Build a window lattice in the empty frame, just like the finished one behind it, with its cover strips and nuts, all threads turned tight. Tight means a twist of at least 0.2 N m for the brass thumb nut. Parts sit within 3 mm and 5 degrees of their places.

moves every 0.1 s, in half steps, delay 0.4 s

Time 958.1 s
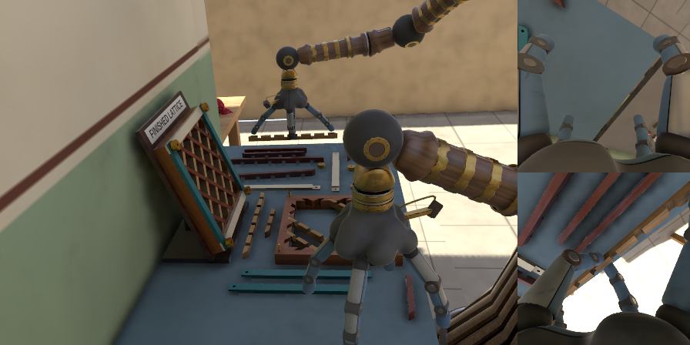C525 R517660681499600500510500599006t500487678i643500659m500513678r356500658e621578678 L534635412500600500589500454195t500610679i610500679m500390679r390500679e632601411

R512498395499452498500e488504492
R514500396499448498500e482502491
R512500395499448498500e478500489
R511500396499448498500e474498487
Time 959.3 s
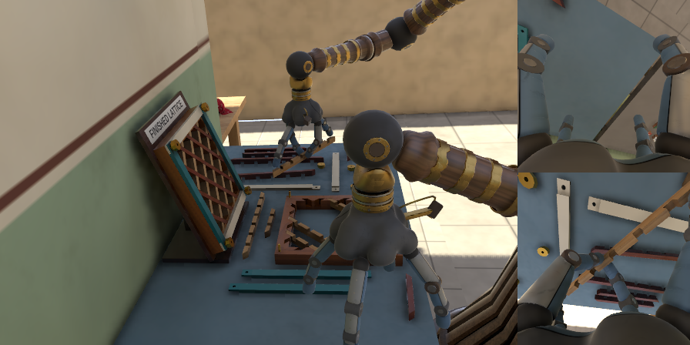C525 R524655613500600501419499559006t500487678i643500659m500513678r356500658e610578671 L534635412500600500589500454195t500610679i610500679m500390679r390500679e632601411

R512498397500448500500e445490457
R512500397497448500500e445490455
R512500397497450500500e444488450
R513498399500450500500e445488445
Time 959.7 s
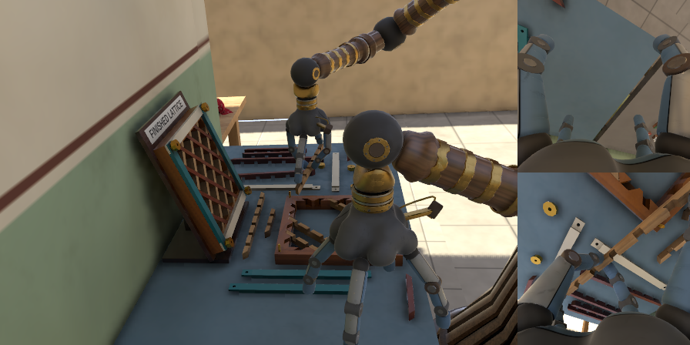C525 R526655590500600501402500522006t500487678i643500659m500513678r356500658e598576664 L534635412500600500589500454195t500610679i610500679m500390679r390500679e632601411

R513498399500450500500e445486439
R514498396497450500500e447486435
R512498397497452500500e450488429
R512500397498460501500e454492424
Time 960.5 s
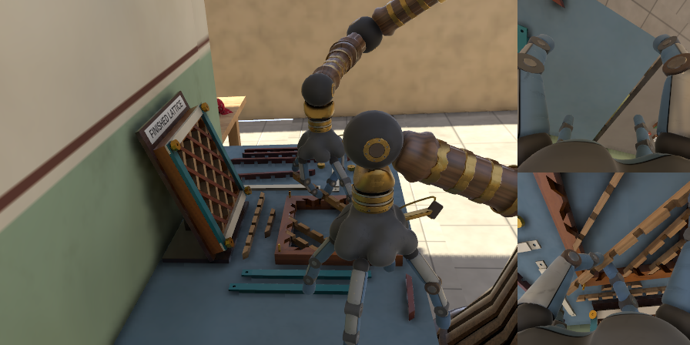C525 R530656544500600501414501448006t500487678i643500659m500513678r356500658e574570637 L534636411500600500589500454195t500610679i610500679m500390679r390500679e632601411

R504526486
R502514499
R501504502
hold
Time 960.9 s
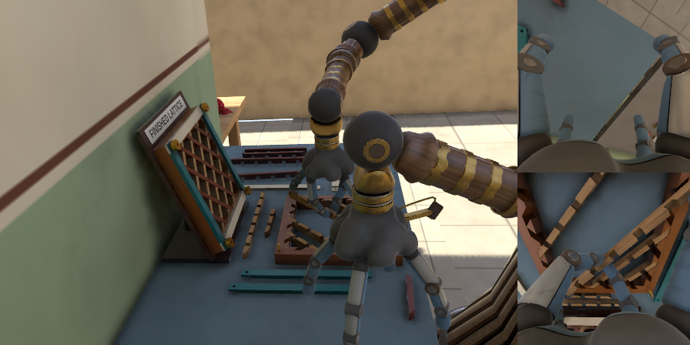C525 R532661529500600501420501440006t500487678i643500659m500513678r356500658e570572624 L534636411500600500589500454195t500610679i610500679m500390679r390500679e632601411

hold
hold
R503502503
R503504503
R501506502500498500500
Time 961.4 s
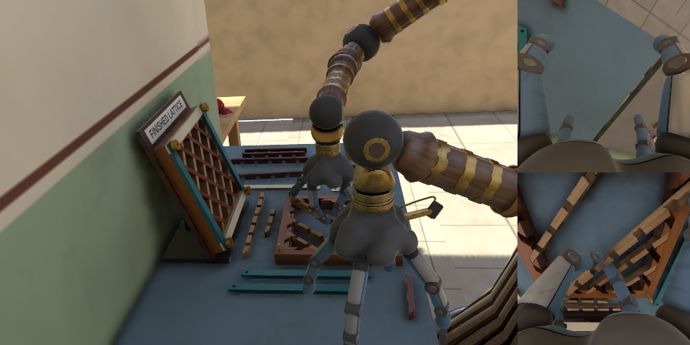C525 R532663528500600500420500440006t500487678i643500659m500513678r356500658e570573623 L534636411500600500589500454195t500610679i610500679m500390679r390500679e632601411

R501508502
R503510500
R501510502
R501510502
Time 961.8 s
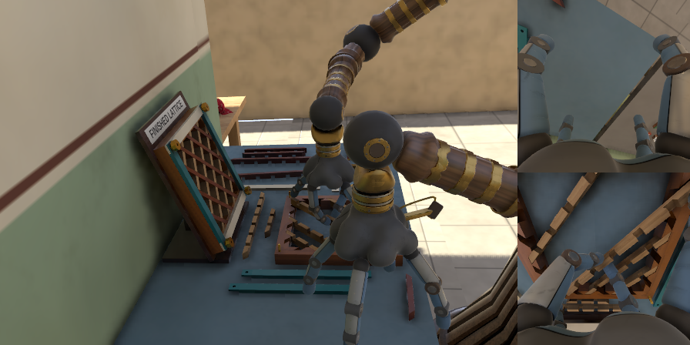C525 R532664528500600500420500440006t500487678i643500659m500513678r356500658e571574623 L534636411500600500589500454195t500610679i610500679m500390679r390500679e632601411

R501510502
R503510500
R504508502
R504508502
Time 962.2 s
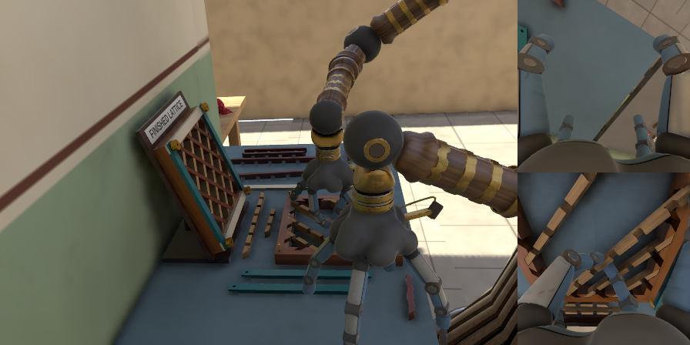C525 R532667528500600500420500440006t500487678i643500659m500513678r356500658e571575622 L534636411500600500589500454195t500610679i610500679m500390679r390500679e632601411

R501508502
hold
R501500502
hold
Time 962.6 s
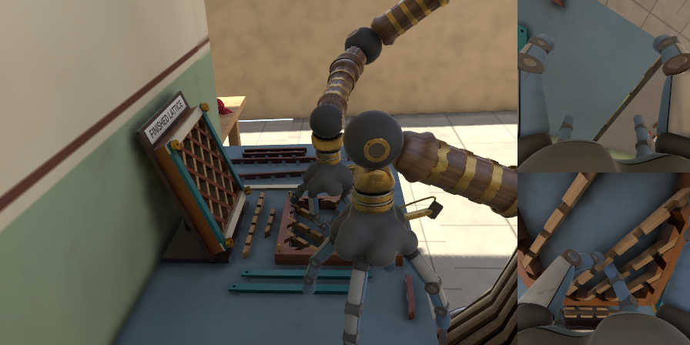C525 R532669529500600500420500440006t500487678i643500659m500513678r356500658e572576622 L534636411500600500589500454195t500610679i610500679m500390679r390500679e632601411

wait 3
R503500503
hold
hold
R501500502
hold
Rt500510494i499500500m500485491
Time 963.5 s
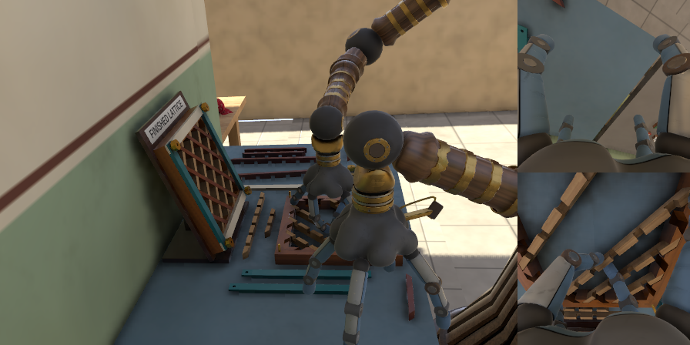C525 R532670529500600500420500440006t500487678i643500659m500513678r356500658e572576622 L534636411500600500589500454195t500610679i610500679m500390679r390500679e632601411

Rt500503498m500495497
R501502502t500499500i501500500m500501500
Rt500499500i502500499m500501500
Rt500498500m500502500
Rt500498500m500502500
Rt500495500m500506500
Rt500495500i501500499m500506500r499500500
Rr499500499
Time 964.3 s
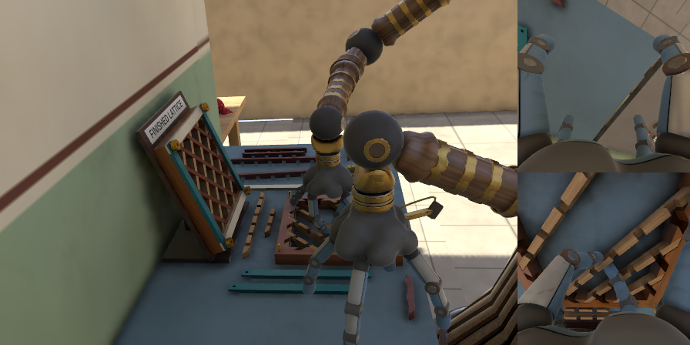C525 R531670529500600500420500440010t500485678i643500659m500514679r356500658e572576622 L534636411500600500589500454195t500610679i610500679m500390679r390500679e632601411

Ri501500500r499500500
Ri502500499
Ri500500501
Ri501500500
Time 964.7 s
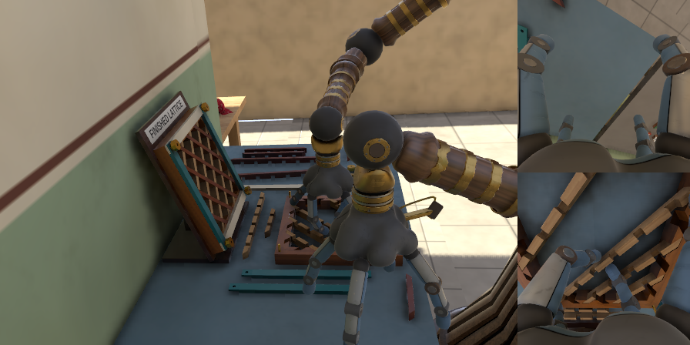C525 R531670529500600500420500440021t500479678i644500658m500520678r355500658e572576622 L534636411500600500589500454195t500610679i610500679m500390679r390500679e632601411

hold
R503496500
R503492500
R501488502
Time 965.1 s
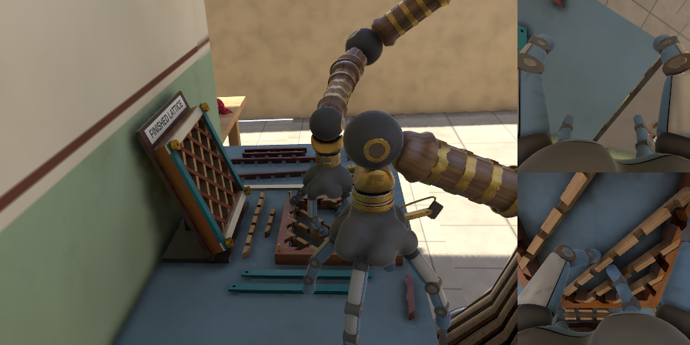C525 R531670529500600500420500440023t500479678i646500658m500521678r354500658e572576622 L534636411500600500589500454195t500610679i610500679m500390679r390500679e632601411

R501474502e491486505
R500460497499500498500e487478506
R491448489492496494500
R480442478486490489500
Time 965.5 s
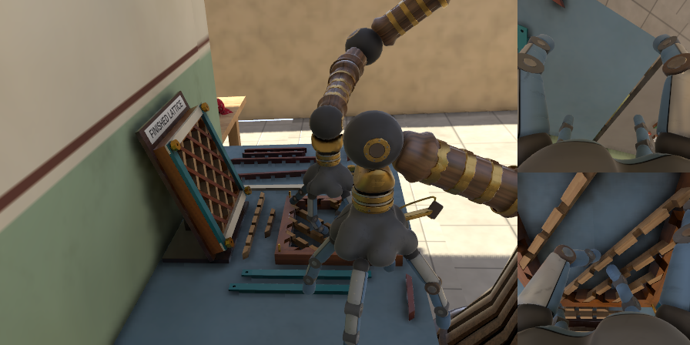C525 R531669529500600500420500440023t500479678i645500658m500521678r354500658e572576622 L534636411500600500589500454195t500610679i610500679m500390679r390500679e632601411

R472448469482486484500
R468458461479486481500
R465468457476484481500
R462474453476484481500
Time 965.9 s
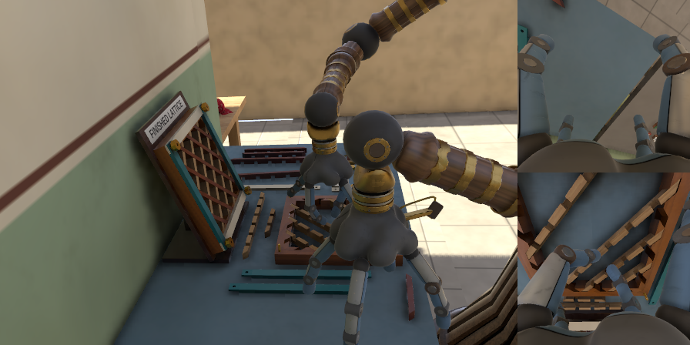C525 R529658526505600495422500437023t500479678i645500658m500521678r354500658e569571623 L534636411500600500589500454195t500610679i610500679m500390679r390500679e632601411

R461482455479486481500
R462490456482486481500e478480422
R470508463486488486500
R479524471490492490500
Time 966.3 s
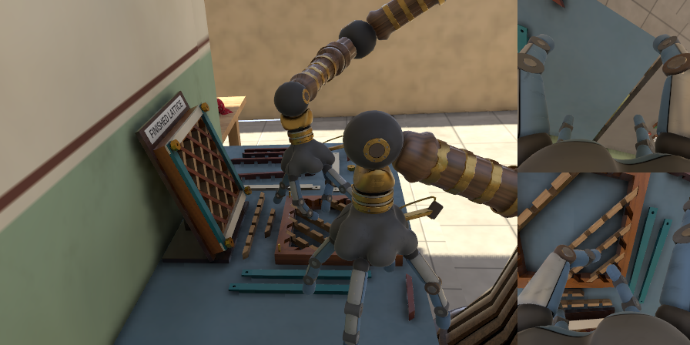C525 R522651515522596480431500428023t500479678i645500658m500521678r354500658e565569614 L534636411500600500589500454195t500610679i610500679m500390679r390500679e632601411

R490528485
R497522497
R500512503
R503504503
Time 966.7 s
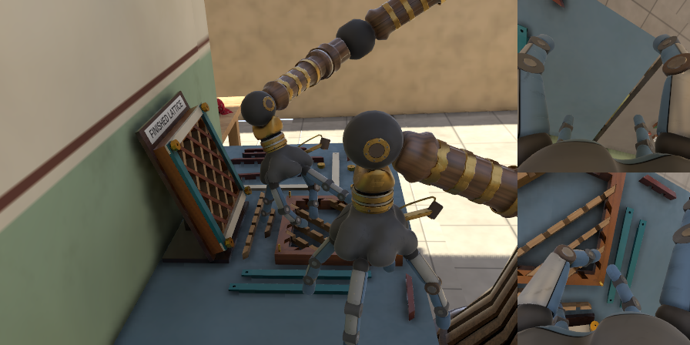C525 R515652506536589472438501422023t500479678i645500658m500521678r354500658e562566597 L534636411500600500589500454195t500610679i610500679m500390679r390500679e632601411

hold
hold
R501510502
R503522503
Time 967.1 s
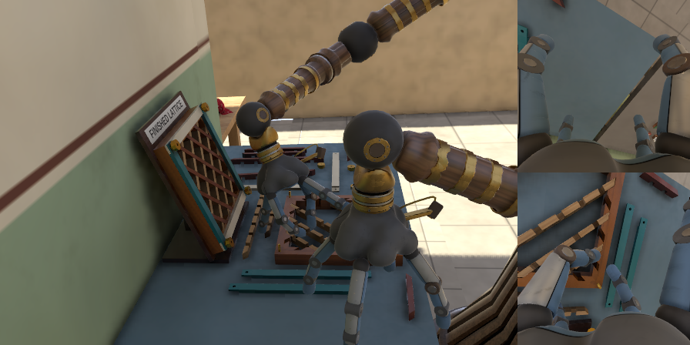C525 R514655506536589472438500422023t500479678i645500658m500521678r354500658e563567595 L534636411500600500589500454195t500610679i610500679m500390679r390500679e632601411

R504522502
R501518502
R503512503
R504506505
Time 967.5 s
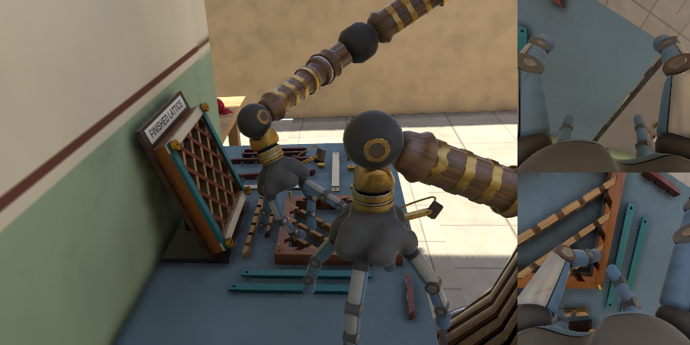C525 R514658506535589472438500422023t500479678i645500658m500521678r354500658e563568594 L534636411500600500589500454195t500610679i610500679m500390679r390500679e632601411

R503502513
R506500521
R510498531
R513498538e502504540
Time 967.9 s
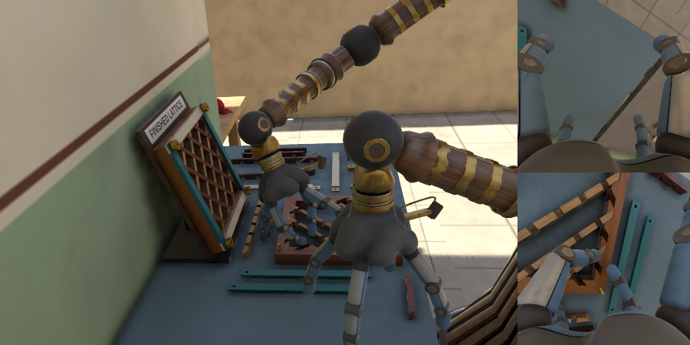C525 R514661506535589472438500422023t500479678i645500658m500521679r354500658e564569593 L534636411500600500589500454195t500610679i610500679m500390679r390500679e632601411

R514498545
R514500553
R516500554
R516498554
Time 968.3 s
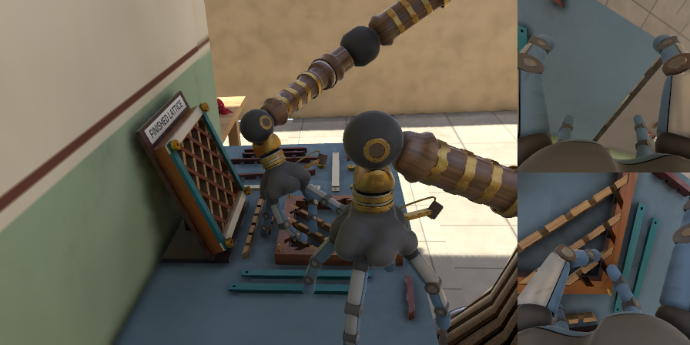C525 R516661512535589472438500422023t500479678i645500658m500521678r354500658e565570600 L534636411500600500589500454195t500610679i610500679m500390679r390500679e632601411

R514498555
R514500555e511504545
R514500553
R513498551
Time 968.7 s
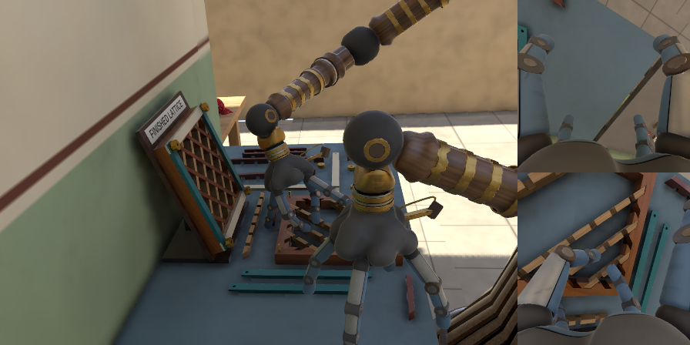C525 R518661523535589472438500422023t500479678i645500658m500521678r354500658e568573613 L534636411500600500589500454195t500610679i610500679m500390679r390500679e632601411

R513498544
R511498535
R509500526
R507500518
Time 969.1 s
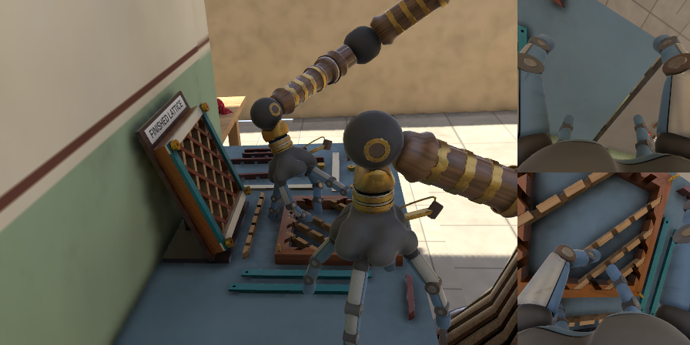C525 R521661535535589472438500422023t500479678i645500658m500521678r354500658e572575624 L534636411500600500589500454195t500610679i610500679m500390679r390500679e632601411

hold
R503498503
hold
hold
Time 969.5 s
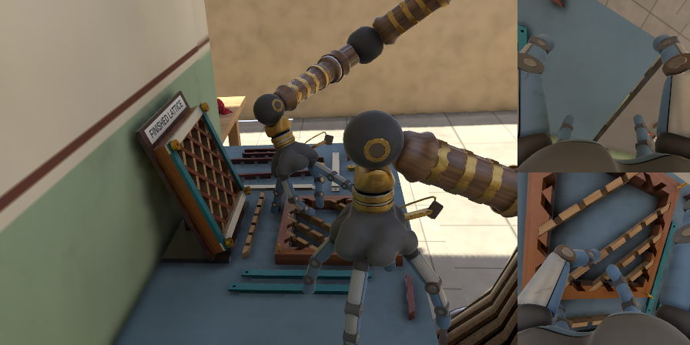C525 R523661541535589472438500422023t500479678i645500658m500521678r354500658e574576628 L534636411500600500589500454195t500610679i610500679m500390679r390500679e632601411

R500496497t500501500m500499500
R499490493t500502499i500500499m500496498
R500474497t500501500i501500499m500499500e491486502
R499456506500502500500t500501500i501500499m500497499e491480515
R492448522503512503500t500504498i499500500m500494497r503500503e499482534
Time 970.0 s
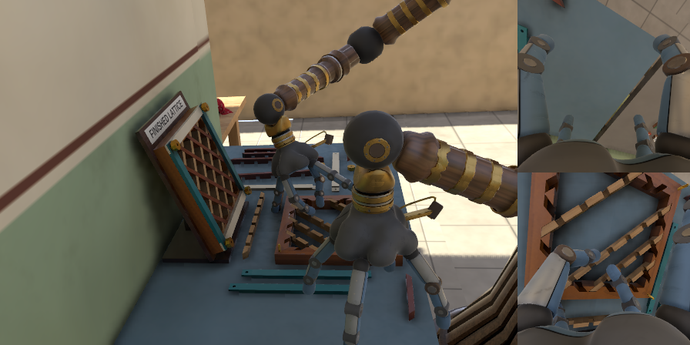C525 R523661541535589472438500422022t500479678i645500658m500521679r354500658e574576628 L534636411500600500589500454195t500610679i610500679m500390679r390500679e632601411

R485452535505522506500t500500501i504500496m500501501r500500499
R483468542508528509500r499500499
R481486544510532510500i505500496
R481498544512532508500t500499500i505500496
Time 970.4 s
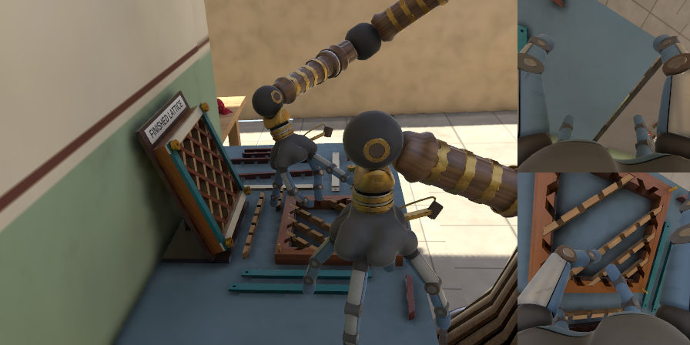C525 R521653542533590472435500424016t500481678i642500661m500517677r355500658e573573632 L534636411500600500589500454195t500610679i610500679m500390679r390500679e632601411

R480504545512532508500
R481510546512532508500i502500498
R483512545513534507500e513498523
R481510544512534506500e508496519
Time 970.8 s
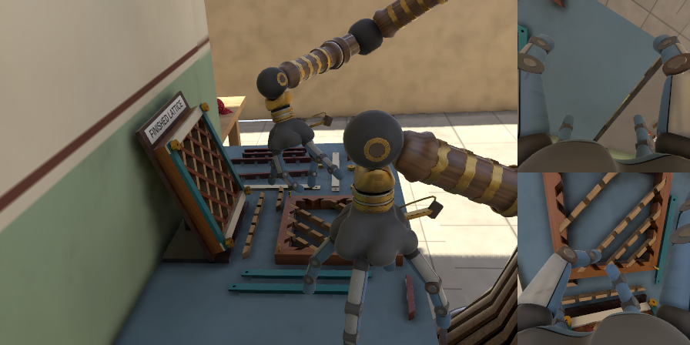C525 R516649551520594473419500442020t500480679i644500659m500519679r354500657e578572642 L534636411500600500589500454195t500610679i610500679m500390679r390500679e632601411

R480510545512532506500
R480512542515532506500
R480512542517532505500i503500497
R480512542515532503500
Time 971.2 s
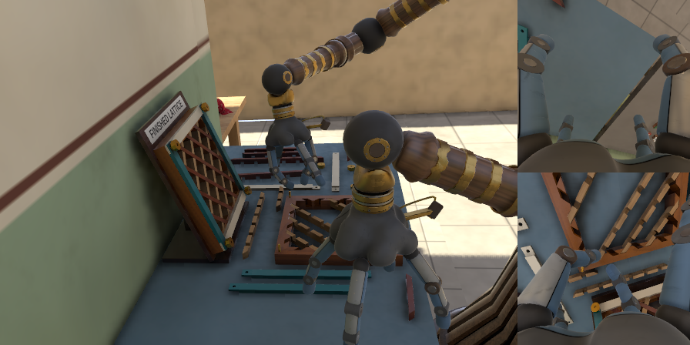C525 R511651561509597478406500465020t500480679i644500659m500520679r354500657e581573647 L534636411500600500589500454195t500610679i610500679m500390679r390500679e632601411

R480516542514534501500
R483522539514532501500
R485528535514530501500e490498488
R486536530513526500500
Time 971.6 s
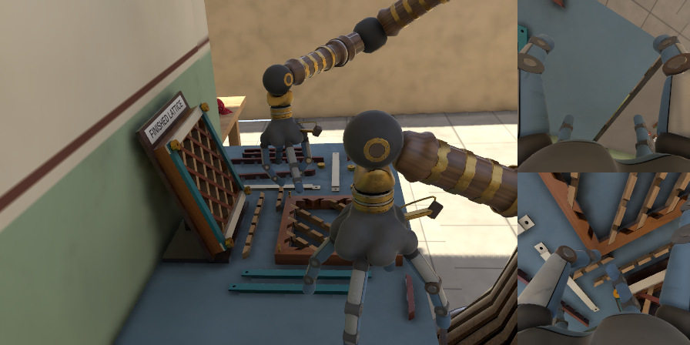C525 R506654571502599488401500489020t500480679i644500660m500520679r354500657e582573649 L534636411500600500589500454195t500610679i610500679m500390679r390500679e632601411

R487542526510518500500
R494538515
R499526508501502502500
R503514503
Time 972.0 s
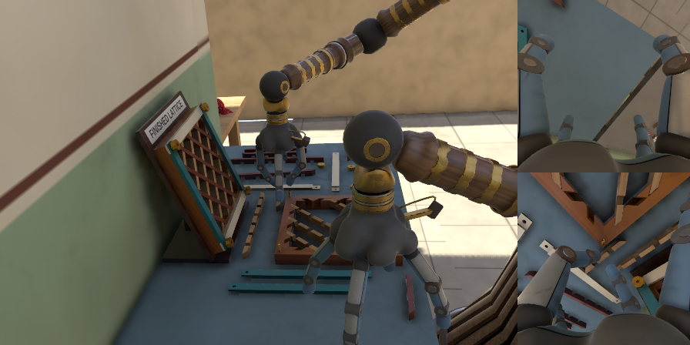C525 R502661579500600498401500513020t500480679i644500660m500520679r354500657e581574646 L534635411500600500589500454195t500610679i610500679m500390679r390500679e632601411

hold
hold
hold
R500512500500496500500t500505500i502500498m500495500
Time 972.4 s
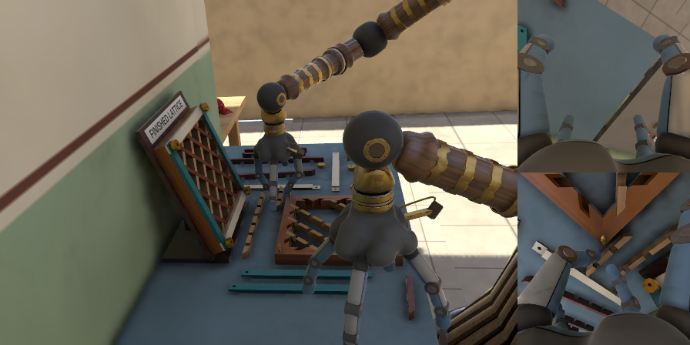C525 R501667581500600500401500517020t500480679i644500660m500520679r354500657e581576644 L534636411500600500589500454195t500610679i610500679m500390679r390500679e632601411

R498524501500492500500
R500522500500494500500t500505500m500495500
R500512500t500505500m500495500
R501506502t500505500m500495500
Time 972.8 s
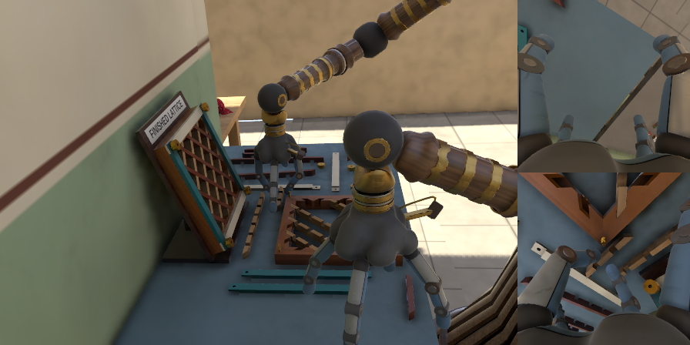C525 R501669581500600500401500516019t500481679i643500660m500519679r354500657e581576643 L534636411500600500589500454195t500610679i610500679m500390679r390500679e632601411

Rt500502498m500495497r501500501
R504496502t500507495i500500499m500488492r504500504
R504492502t500512492i496500503m500481487r507500506
R501486502t500513491i493500505m500480487r509500507
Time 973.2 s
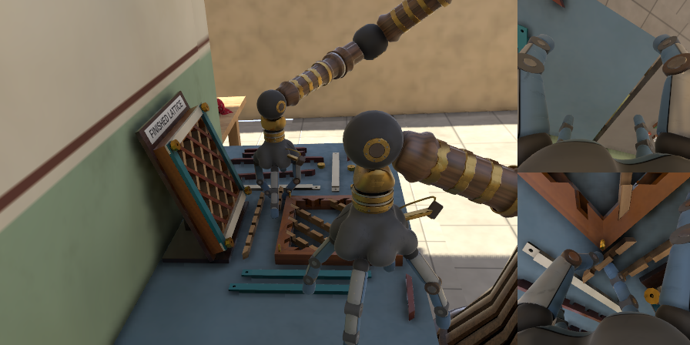C525 R500672581500600500401500513009t500486680i643500661m500514680r354500657e581577642 L534636411500600500589500454195t500610679i610500679m500390679r390500679e632601411

R501478502t500514492i494500504m500481488r510500507e495488507
R503464500i497500502r506500505e494482512
R506452501500498500500t500513493i499500500r502500502e495482517
R518442500500492500500e500482526
